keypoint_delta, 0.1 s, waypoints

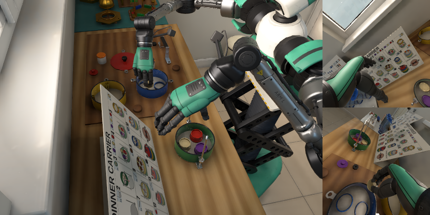R -34 697 774, 1 100 1, -2 1 -100, 7, tips 15 34 124, 24 57 126, 6 56 125, -10 43 56, -22 42 51. L 64 487 402, 0 100 0, 98 0 19, 96, tips 15 12 123, 21 -106 124, 4 -106 125, -13 -107 122, -28 -104 102. Base. Camera 802, 2 74 67, 100 -2 0

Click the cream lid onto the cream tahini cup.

R544503406501501493499501507t502514496i498490496m500496498r500499500l500500500 L500500500 B500500500
